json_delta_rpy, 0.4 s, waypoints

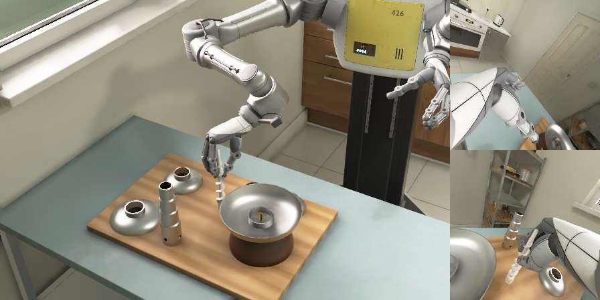R 733 -267 165, 36 -5 -93, 57 -78 27, 7, tips 16 36 134, 25 59 135, 6 59 135, -11 54 131. L 555 153 347, 72 -57 -39, -59 -80 8, 104, tips 9 10 133, 25 -112 135, 7 -113 135, -11 -113 131. Base. Camera 1808 279 1086, -73 -36 -58, -41 91 -4

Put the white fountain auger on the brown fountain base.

{"right": {"position": {"x": 8.3, "y": 20.1, "z": 96.4}, "rotation": {"roll": 0.1, "pitch": 0.2, "yaw": 0.0}, "grip": 0.00, "thumb": {"thumb_x": 1.0, "thumb_y": 14.8, "thumb_z": -4.2}, "index": {"index_x": -1.7, "index_y": -9.2, "index_z": -3.1}, "middle": {"middle_x": 0.6, "middle_y": -3.5, "middle_z": -2.0}, "ring": {"ring_x": 0.0, "ring_y": 0.7, "ring_z": 0.0}}, "left": {"position": {"x": -0.2, "y": 0.1, "z": 0.2}, "rotation": {"roll": 0.1, "pitch": 0.0, "yaw": 0.0}}}
